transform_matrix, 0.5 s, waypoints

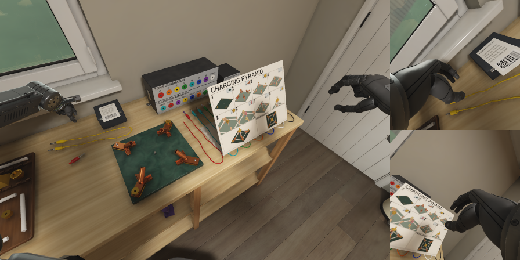R 511 -289 371, 58 27 -76, 69 32 64, 28, tips 13 19 105, 20 59 105, 5 60 105, -8 34 55, -18 33 50. L 569 582 139, 0 1 -100, -77 -64 -1, 31, tips 13 -18 104, 20 -61 105, 5 -61 105, -9 -34 56, -18 -33 50. Base. Head 8 48. Camera 132 10 629, 66 9 -74, 14 -99 0
right matrix: -0.420 0.695 0.584 0.511 0.907 0.319 0.273 -0.289 0.004 0.644 -0.765 0.371; gripper: 0.028; thumb: 0.013 0.019 0.105; index: 0.020 0.059 0.105; middle: 0.005 0.060 0.105; ring: -0.008 0.034 0.055; little: -0.018 0.033 0.050
left matrix: 0.636 -0.772 0.002 0.569 -0.772 -0.636 0.008 0.582 -0.005 -0.007 -1.000 0.139; gripper: 0.031; thumb: 0.013 -0.018 0.104; index: 0.020 -0.061 0.105; middle: 0.005 -0.061 0.105; ring: -0.009 -0.034 0.056; little: -0.018 -0.033 0.050
base: 0.000 0.000 0.000
head: 0.139 0.837

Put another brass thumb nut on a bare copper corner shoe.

right matrix: -0.420 0.695 0.584 0.511 0.907 0.320 0.272 -0.288 0.003 0.644 -0.765 0.371
left matrix: 0.636 -0.772 0.003 0.569 -0.772 -0.635 0.006 0.583 -0.003 -0.006 -1.000 0.139; thumb: 0.013 -0.017 0.104; ring: -0.009 -0.034 0.055; little: -0.017 -0.033 0.050
base: -0.091 0.107 -0.001
head: 0.142 0.837
